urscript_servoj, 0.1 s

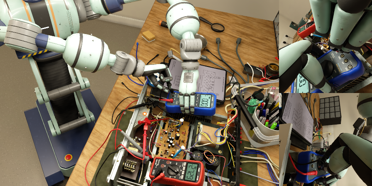R joints 118 -19 -124 69 -151 6 -126, 574 332 170, 70 31 -64, -23 95 20, 0, tips 13 38 124, 19 54 126, 6 45 62, -10 43 55. L joints -51 125 40 86 120 -37 -35, 639 383 128, 19 19 -96, -72 70 -1, 83, tips 14 5 125, 21 -93 125, 4 -94 125, -13 -94 122. Torso joints 259. Camera 1066 -112 879, -55 35 -75, 49 87 5
servoj([2.0600, -0.3245, -2.1633, 1.1986, -2.6332, 0.1076, -2.2042]) # right
rq_move(255) # right
set_thumb([0.013, 0.038, 0.124]) # right
set_index([0.019, 0.054, 0.126]) # right
set_middle([0.006, 0.045, 0.062]) # right
set_ring([-0.010, 0.043, 0.055]) # right
servoj([-0.8826, 2.1781, 0.7067, 1.4929, 2.0931, -0.6451, -0.6174]) # left
rq_move(35) # left
set_thumb([0.014, 0.005, 0.125]) # left
set_index([0.021, -0.093, 0.125]) # left
set_middle([0.004, -0.094, 0.125]) # left
set_ring([-0.013, -0.094, 0.122]) # left
set_torso([0.259])

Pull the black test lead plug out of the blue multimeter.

servoj([2.0822, -0.3212, -2.1674, 1.2088, -2.6212, 0.1001, -2.1962]) # right
set_thumb([0.018, 0.054, 0.118]) # right
set_index([0.020, 0.037, 0.118]) # right
set_middle([0.006, 0.045, 0.063]) # right
servoj([-0.8863, 2.1808, 0.7067, 1.4892, 2.0938, -0.6440, -0.6176]) # left
rq_move(76) # left
set_thumb([0.015, -0.025, 0.127]) # left
set_index([0.020, -0.073, 0.125]) # left
set_middle([0.004, -0.083, 0.124]) # left
set_ring([-0.012, -0.089, 0.122]) # left
